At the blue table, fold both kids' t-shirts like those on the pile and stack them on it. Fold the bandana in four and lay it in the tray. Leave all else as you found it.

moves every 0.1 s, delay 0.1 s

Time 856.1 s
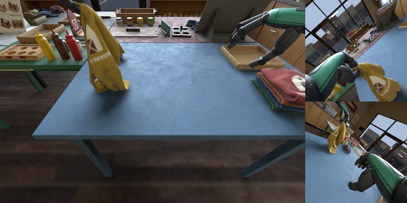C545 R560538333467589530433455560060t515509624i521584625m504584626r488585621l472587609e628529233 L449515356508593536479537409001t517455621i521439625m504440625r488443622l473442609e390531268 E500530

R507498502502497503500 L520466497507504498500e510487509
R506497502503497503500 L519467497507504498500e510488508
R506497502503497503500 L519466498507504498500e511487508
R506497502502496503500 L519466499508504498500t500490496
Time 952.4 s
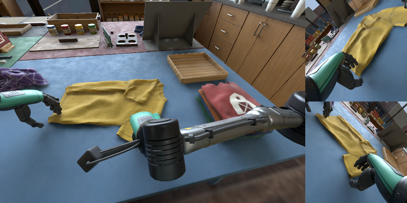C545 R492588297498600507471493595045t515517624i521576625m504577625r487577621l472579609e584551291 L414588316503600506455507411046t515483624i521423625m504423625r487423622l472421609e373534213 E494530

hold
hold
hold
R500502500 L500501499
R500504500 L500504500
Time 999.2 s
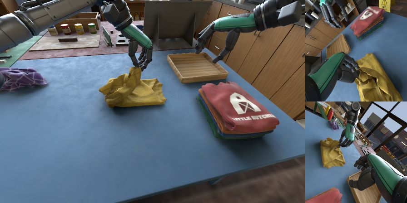C545 R545546351479596516422474556046t515517625i521577626m504577626r487577622l472579609e617536266 L487559355487599497403486481000t515457622i521443625m504445624r487448621l472446609e429524284 E494530

L476481497501500496500
R500499500 L475482497500500496500
L475485497500500496500
L475487497501500496500
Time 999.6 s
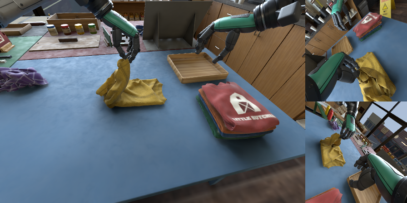C545 R545546351479596516422474556046t515517625i521577626m504577626r487577622l472579609e617536266 L477551354493600499402493481000t515457622i521443625m504445624r487448621l472446609e420523281 E494530

L473489496501500496500
L471489496500500495500
L471490496500500495500e482500490
L472492496501500495500e482499491
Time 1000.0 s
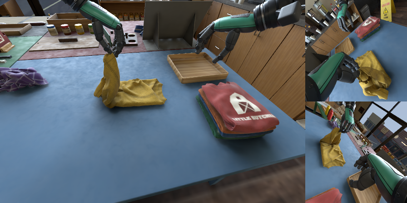C545 R545546351479596516422474556046t515517625i521577626m504577626r487577622l472579609e617536266 L466546353499600500402499481000t515457622i521443625m504445624r487448621l472446609e412523278 E494530

L475493496501500496500
L480495497500500497500
L485496498500500498500
L492498499
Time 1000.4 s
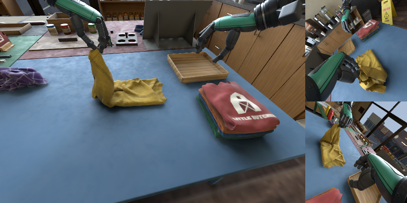C545 R545546351479596516422474556046t515517625i521577626m504577626r487577622l472579609e617536266 L455542351506600501402506481000t515457622i521443625m504445624r487448621l472446609e405523274 E494530

hold
hold
hold
hold
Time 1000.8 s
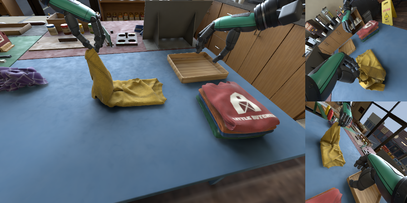C545 R545546351479596516422474556046t515517625i521577626m504577626r487577622l472579609e617536266 L453542351506600501402507481000t515457622i521443625m504445624r487448621l472446609e405523274 E494530

hold
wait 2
L499500500
L494502499500500499500
L487504498
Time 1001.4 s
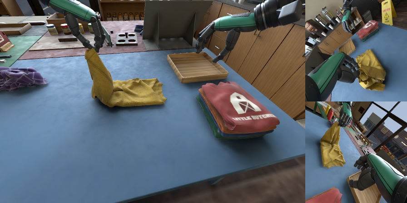C545 R545546351479596516422474556046t515517625i521577626m504577626r487577622l472579609e617536266 L453542351506600501402506481000t515457622i521443625m504445624r487448621l472446609e405523274 E494530

L480507497500500499500
L476509496500500499500
L474512496500500499500
L473514496500500498500
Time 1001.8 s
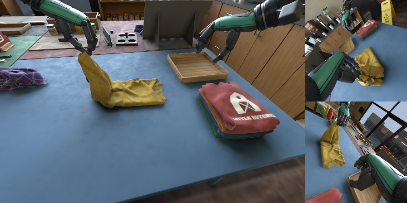C545 R545546351479596516422474556046t515517625i521577626m504577626r487577622l472579609e617536266 L446545350508600501402508481000t515457622i521443625m504445624r487448621l472446609e401526271 E494530

L473515496e488506490
L474515496501500499500
L477515496501500499500
L479518496500500499500
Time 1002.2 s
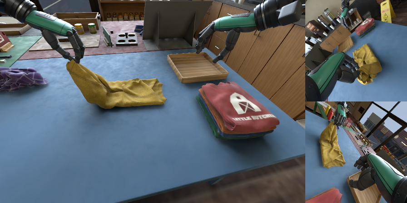C545 R545546351479596516422474556046t515517625i521577626m504577626r487577622l472579609e617536266 L435551348510599502402510481000t515457622i521443625m504445624r487448621l472446609e396529267 E494530

L479521497500500499500
L479523497500500498500
L480523497
L482523497500500499500
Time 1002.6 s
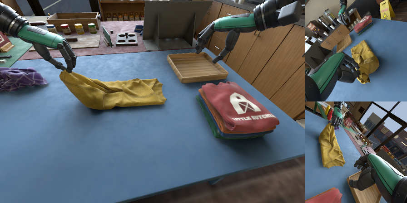C545 R545546351479596516422474556046t515517625i521577626m504577626r487577622l472579609e617536266 L426560347512599502403513481000t515457622i521443625m504445624r487448621l472446609e393534264 E494530

L485522498
L487521498
L489520498e497504496
L490520499
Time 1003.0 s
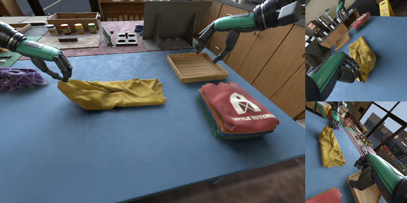C545 R545546351479596516422474556046t515517625i521577626m504577626r487577622l472579609e617536266 L419570346513599502403514481000t515457622i521443625m504445624r487448621l472446609e391538262 E494530

L491519499
L493520499
L494518499
L495516499
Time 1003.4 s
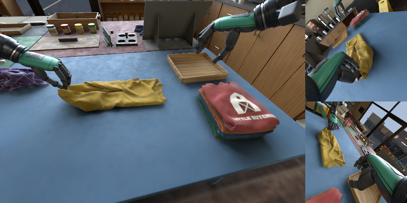C545 R545546351479596516422474556046t515517625i521577626m504577626r487577622l472579609e617536266 L415579345513599502403513481000t515457622i521443625m504445624r487448621l472446609e391540261 E494530

L495511499
L496508499t502491497
L497504499t501493498i499507498
L498501500500500501500t501494498m500501499
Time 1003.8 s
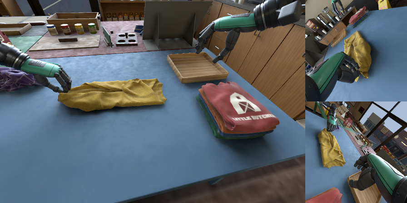C545 R545546351479596516422474556046t515517625i521577626m504577626r487577622l472579609e617536266 L413584345513599502403513481000t515457622i521443625m504445624r487448621l472446609e391542261 E494530

L498500500500500502500t501498499i500505498m501500500r500498500l500498500
L499500499500500503500t501504501i500501499m500498500r500495500l500495500
L499500499499500503500t500513502i500492500m500491501r501492499l500491500
L499500500499500503500t500509502i500496501m500496501r500493500l500494500
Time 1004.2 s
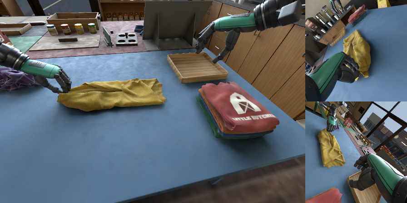C545 R545546351479596516422474556046t515517625i521577626m504577626r487577622l472579609e617536266 L412585345511599502402511481000t515458622i521444625m504444625r487446621l472444609e391542261 E494530

L499500500t500511501i500492500m500492500r500490500l500492500
L499499499500500502500t500503500i500498500m500498500r500496501l501496500
L497497499500499502500t500507500i500493500m500493500r500492500l501492500
L496493499500497501500t500502500i500498500m500498500r500498500l500497500
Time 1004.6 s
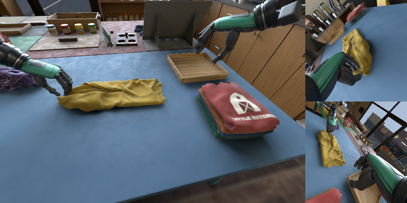C545 R545546351479596516422474556046t515517625i521577626m504577626r487577622l472579609e617536266 L411585345507600501402508481018t515470624i521437625m504436625r487436621l472435609e391541261 E494530

L496488498500494500500t500507500i500494500m500494500r500493500l500493500
L495483497500492500500t500502500i500499500m500499500r500498500l500498500
L494480497500491500500t500507500i500493500m500493500r500493500l500493500
L495479497500490500500t500502500i500498500m500498500r500498500l500498500e490490488
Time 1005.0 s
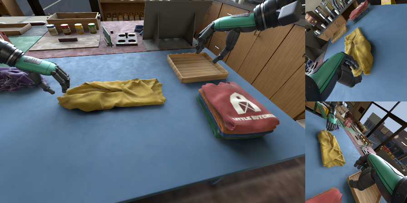C545 R545546351479596516422474556046t515517625i521577626m504577626r487577622l472579609e617536266 L410580344506600502404507473028t515475624i521431625m504431625r487430621l473429609e388540258 E494530

L495479498500490500500t500507500i500493500m500493500r500493500l500493500
L495480498500490500500t500502500i500498500m500498500r500499500l500498500
L496483498500492500500t500506500i500495500m500495500r500495500l500495500
L497487498500494500500
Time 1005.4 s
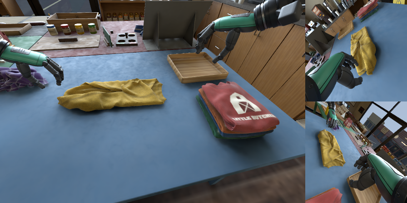C545 R545546351479596516422474556046t515517625i521577626m504577626r487577622l472579609e617536266 L407572343506600503409506459039t515480624i521426625m504426625r487425621l472423609e385536253 E494530

L498493499
hold
hold
R495501502499501500500 L501500499500497500500
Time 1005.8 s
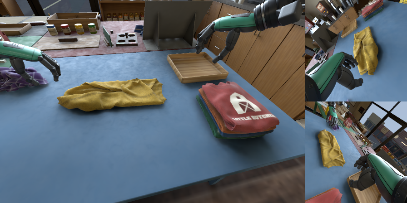C545 R545546351479596516422474556046t515517625i521577626m504577626r487577622l472579609e617536266 L406568343506600503411507454046t515484624i521423625m504423625r487422621l472420609e384535252 E494530

R489503504499503499500r500501500l500501500 L501500499500494500500
R484504506499504498500 L500500499500492500500
R481504507499505499500e492497511 L500500498500490500500
R479505509499506499500 L500500498500489500500
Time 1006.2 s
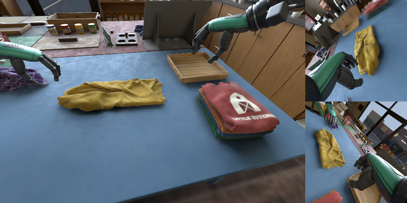C545 R541547353481597515423476559046t515517625i521577626m504577626r487578622l472580609e615536269 L407568343506600503415506448046t515484624i521423625m504423625r487422621l472420609e382535249 E494530

R477506509499506498500t500499500 L500500498501488500500
R475508510499506498500 L501501499501487500500
R474508510499507499500i500501500m500501500l500501500 L501501499500486500500
R472508511499508499500 L501501498500484500500
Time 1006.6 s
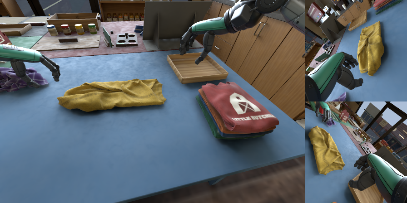C545 R531550357484598514428479566046t515516625i521577626m504577626r487578622l472580609e610536275 L407569342505600505425507434046t515484624i521423625m504423625r487422621l472420609e379536244 E494530

R472509511499508498500 L501501498500484500500
R471509511499508498500 L501502498500483500500
R471510512498508498500t500499500r500501500 L501502498500482500500i500499500m500499500l500499500
R471510512498508498500e475496518 L502501498500482500500
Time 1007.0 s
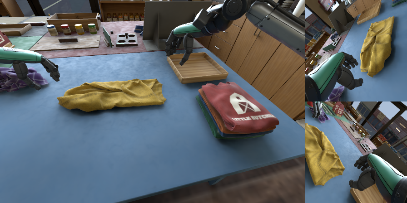C545 R519554361488598513436482575047t515516625i521578626m504578626r487578622l472581609e601536283 L407570342504600505443507418046t515484624i521423625m504423625r487422621l472420609e377535239 E494530

R471511511498508498500e475496517 L502501498500482500500
R471511511498508499500e474498516 L502502498500482500500e498496493
R472512511498508499500i500501500m500501500l500501500 L501503498500481500500
R474510510499508499500 L501501498500481501500
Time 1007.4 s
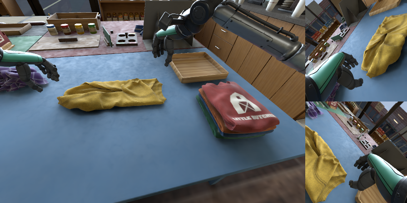C545 R505560366492599510446488583048t514515625i521578626m504578626r487579622l472581609e587535292 L408571341502600506470507405047t515484624i521422625m504422625r487422621l472420609e376533234 E494530

R475512509499507498500 L501502498499481501500t500501500r500499500
R477511509498507499500 L502502499499481500500
R479512508498507499500 L502503499500481500500
R482512507498506499500 L502504498500482500500
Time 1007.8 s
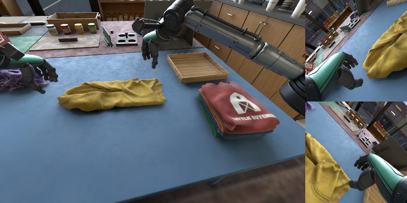C545 R496564370495600508454491588049t514515625i521579626m504579626r487579622l472582609e578535296 L408571340500600506495506400047t515484624i521422625m504422625r487422621l472420609e376533234 E494530

R484511505499506499500r501501500 L502503498500483500500
R487511504499505499500 L502503499500483500500
R490511503499505499500r500501500 L501503499499483500500
R492511502499504500500 L502504499499484500500
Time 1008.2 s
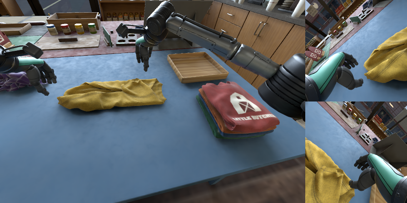C545 R489569372498600506462494592049t514515625i521579626m504579626r488580622l472582609e569536298 L409573340499600506521506402048t515485624i521422625m504422625r487421621l472420609e376534236 E494530

R493511501499504500500 L502504499500485501500
R495513501499504499500 L502505499500486501500
R495514501498504499500 L501507500499486500500e504498510
R495515501498503500500 L502510500499485500500
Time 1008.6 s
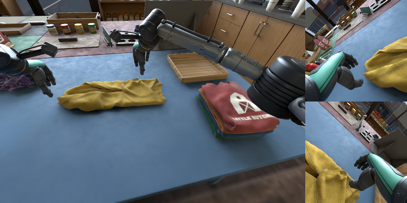C545 R486574373499600504467496594049t514515625i521579626m504579626r487580622l472582609e564537298 L409575339498600505543506410048t515485624i521422625m504422625r487421621l472420609e378534240 E494530

R495514501499503500500 L502512500499485500500
R497514501499503500500 L503515499499486500500
R496513500499503500500e494501500 L502514499500486500500
R497512500499503499500 L502514499500487500500
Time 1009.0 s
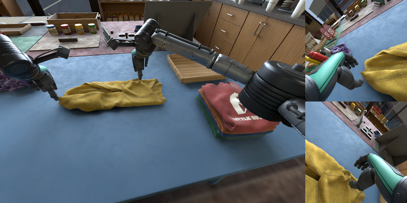C545 R484581373499600501472499596049t514515625i521579626m504579626r487580622l472582609e561540298 L410580339497600503561504421048t515485624i521422625m504422625r487421621l472420609e380535245 E494530

R498509500 L502512500499489500500
R498508500500501500500 L502511500499491500500
R499506501500501500500 L502508500500494500500
L500504500500497500500
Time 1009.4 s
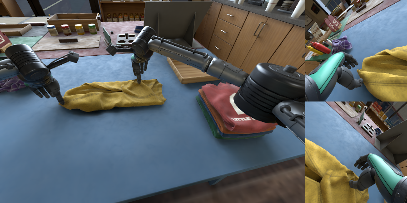C545 R483586374500600500475500597049t514515625i521579626m504579626r487580622l472582609e559541299 L411586339497600502574504432048t515485624i521422625m504422625r487421621l472420609e382537250 E494530

R500500499
hold
L501499499500500500500
Rt501502500i500497500m500497500r500497500l500497500 Lt500497500i500503500m500503500r500503500l500502500
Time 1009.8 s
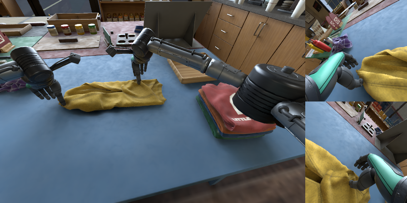C545 R483586374500600500475500597049t514515625i521579626m504579626r487580622l472582609e558541299 L411587340497600502575504434048t515485624i521422625m504422625r487421621l472420609e383538250 E494530

R500500500t501505499i500497499m500498499r500493500l500493500 L501500500t500495500i500502500m500501500r500506500l500506500
R499501499t500503500i500497500m500497500r500498500l500497500 L500501501t500498500i500502500m500502500r500502500l500501500
R499502498t500502500m500499500r500495500l501495500 L501502502r500504500l500504500
R499502498t500506500i500496500m500497500r500495500l501496500 Lt500496500i500504500m500502500r500504500l500504500
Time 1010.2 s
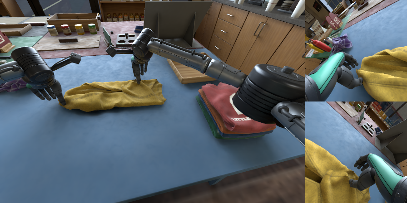C545 R483587374500600500475500597043t515518624i521576625m504577625r487575622l472577609e558541299 L411588340497600502575504434043t515481624i521424625m504424625r487425621l472423609e383538251 E494530

Rt500504500i500495500m500495500 L501501501t500499500i500502500m500502500r500502500l500501500
R501500498t500504500i500494500m500495500r500495500l500495500 Lt500496500i500505500m500505500r500505500l500505500
Rt500504500i500495500m500495500r500496500 L501500500t500496500i500505500m500505500r500505500l500505500
R501499498t500504500i500494500m500495500r500495500l500495500 Lt500493500i500505500m500507500
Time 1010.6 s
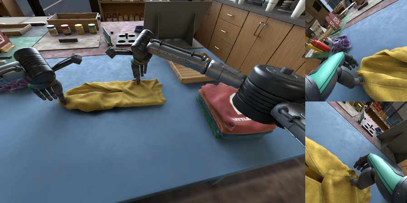C545 R483587373500600500475500597034t515522624i521571626m504572626r487570622l473572609e559541298 L411588340497600502575504434038t515480624i521427625m504426625r487429621l472426609e383538251 E494530

R500499498t500504500i500494500m500495500r500496500l500496500 L501500501t500496500i500505500r500505500l500505500
R500500498t500504500i500494500m500495500r500494500l500495500 L501500501t500494500i500505500m500505500r500505500l500505500
R500500498t500504500i500495500m500494500l500495500 L501500501i500505500m500505500r500505500l500506500
R501500497t500505500i500494500m500494500r500494500l500495500 L501499501t500494500i500505500m500505500r500505500l501506500
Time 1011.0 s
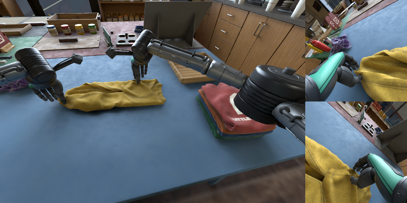C545 R483587372500600500475500597023t515527624i521564626m504566626r487564622l473567609e559541298 L412588341497600502575504434025t515474624i521434626m504433625r487435621l472433609e384538252 E494530

Rt500505500i500495500m500494500l500495500 L501499500i500506500m500505500r500505500l501505500
Rt500505500m500495500 L501499500t500496500i500506500m500505500
R500499499t500505500 Lt500496500m500505500
Rt500505499i500496499m500498499r500495500l500495500 Lt500495500i500505500m500505500r500503500l500503500
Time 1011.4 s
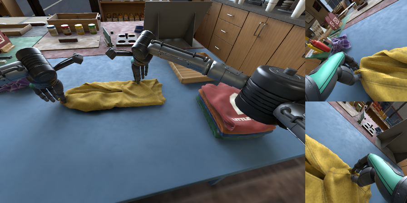C545 R483587372500600500475500597011t515532625i521558626m504559626r487559622l472560609e560542298 L412588341497600502575504434013t515468624i521441626m504440625r487441621l473440609e384538252 E494530

Rt501511497i500492498m500497499r500493500l500493500 Lt500495500i500506500m500505500r500505500l500505500
Rt501516494i499489497m500495498r500493500 Lt500495500i500506500m500505500l500505500
R500500499l500496500 Lt500494500i500507499m500506500r500505500l500506500
Ri499494498m500496499r500497500l500498500 Lt500494499i500507498m500506499r500505500l500506500
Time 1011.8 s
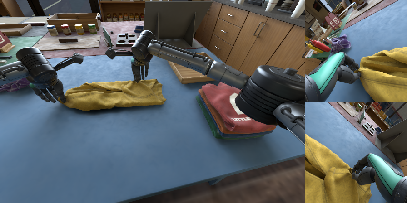C545 R483587371500600500475500597000t515544622i521552625m504554624r487552622l472553609e560542298 L412588341497600502575504434003t515464625i521446626m504446626r487446622l473445610e384538252 E494530

Rt502508497i500493497l500498500 L500500500t500492499m500506499r500505500l500506500
Ri500492497 Lt500491497m500503498r500505500
Rr500499500 Lt501484495i499508497m500504497r500503500
Rt502509497i499492497m500498499l500499500 Lt502478492i498511496m501506497
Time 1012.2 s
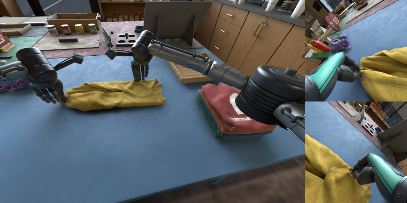C545 R483587371500600500475500597000t515544621i521552625m504552624r487550622l472551609e560542298 L412588341497600502575504434001t515464626i522449626m504448626r487452622l472451610e384538252 E494530

Lt502477492i498512496m501507497
Rr500499500
Ri499491497l500499500
Li499511496
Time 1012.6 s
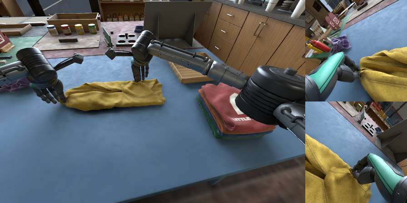C545 R483587371500600500475500597000t515545622i521552625m504552624r487548622l472550609e560542298 L412588341497600502575504434000t515464626i521450625m504448626r487453622l472451610e384538252 E494530

hold
Rt502510496r500499500
Rm501498499 Lt502476492
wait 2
Li498512495m500508496
R501497499 L500498499t502477491
R501492496 L501494498
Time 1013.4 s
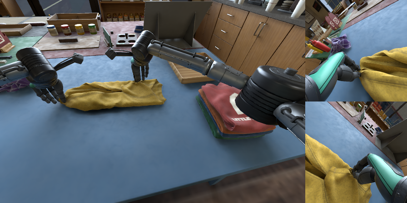C545 R483587371500600500475500597000t515545622i522552625m505552624r487547622l472550609e560542298 L412588341497600502575504434000t515463626i522449626m504448626r487453622l472451610e384538252 E494530

R501487494 L501490496t502477491
R501483492 L501486495
R501481490i499491496 L501484494
R502480490 L500484494
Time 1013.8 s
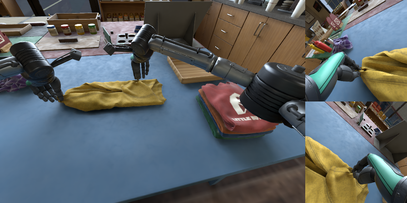C545 R484582368500600500475500597000t515545622i522552625m505552624r487547622l472550609e562540298 L413584339497600502575504434000t515461625i523449626m503450625r487453622l472451610e383537251 E494530

R502483492 L500487495
R501487493r500504500l500503500 L501489496
R500491495 L501493498
Rt502506498i498493498m500499500
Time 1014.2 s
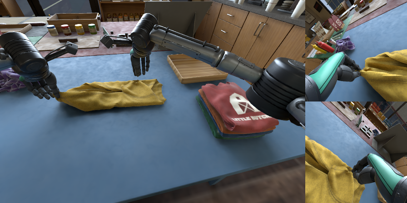C545 R484575365500600500475500597000t515545622i522551625m505552624r487549622l472551609e565538298 L413579337497600502575504434000t515461625i523449626m503450625r487453622l472452610e383536250 E494530

Rt501497501i499498500m500501501 L500499500
Rt500496501i500498499
Ri500498499
R500500500t500497501i500501500m499503501r500502500l500503500
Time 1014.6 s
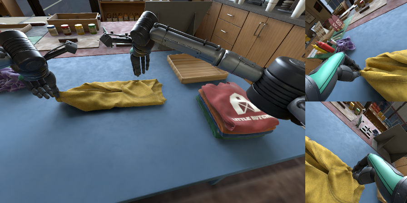C545 R484575365500600500475500597000t514541623i521551625m505552624r487551622l472553609e565537298 L413578337497600502575504434000t515461625i523449626m503450625r487453622l472451610e383536250 E494530

R500501501t501488502i501512502m499512502r500508500l498510501
R499502502t501478502i501526502m500522501r500524500l498522501
R499503503t501477501i500524500m500517500l500523500
R499503504i499517498m500513499r500520499
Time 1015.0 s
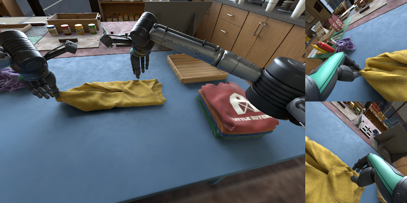C545 R484576366500600500475500597027t515526625i522568627m504568626r487566622l470568611e564537298 L413578337497600502575504434000t515461625i523449626m503450625r487453622l472451610e383536250 E494530

R499504504m500508499l502510499
R498504504m500506500
R499505504
R499505504e498499501
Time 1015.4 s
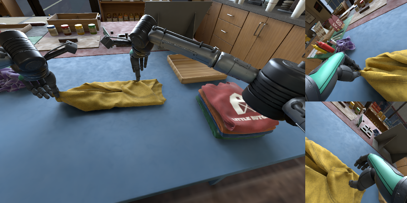C545 R483577368500600500475500597049t515515625i521579625m504579625r487580621l472582610e563538299 L413578337497600502575504434000t515461625i523449626m503450625r487453622l472451610e383536250 E494530

R499506504e498499501 Le500497500
R499506504
R499506503
R499506502
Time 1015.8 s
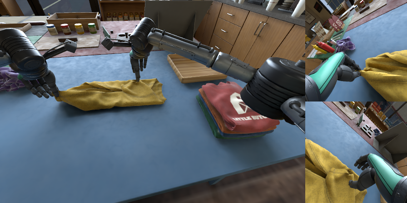C545 R483580369500600500475500597050t515514625i521579625m504579625r487580621l472582609e562538299 L413578337497600502575504434000t515461625i523449626m503450625r487453622l472451610e382534250 E494530

R499505502
R499506502
R500507501
R500508501501500501500
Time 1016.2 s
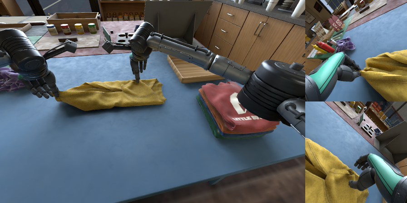C545 R483582370500600500475500597050t515514625i521579625m504579625r487580621l472582609e561539299 L413578337497600502575504434000t515461625i523449626m503450625r487453622l472451610e382534250 E494530

R501509501
R501509500502500500500
R500508500502500500500
R499507500
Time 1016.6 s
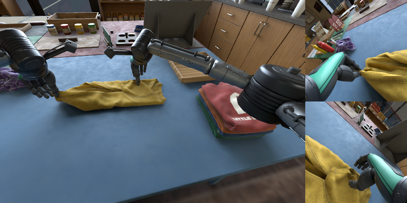C545 R483586370500600502475498597050t515514625i521579625m504579625r487580621l472582609e561541298 L413578337497600502575504434000t515461625i523449626m503450625r487453622l472451610e382534250 E494530

R500505500501500500500
R500503500
hold
hold
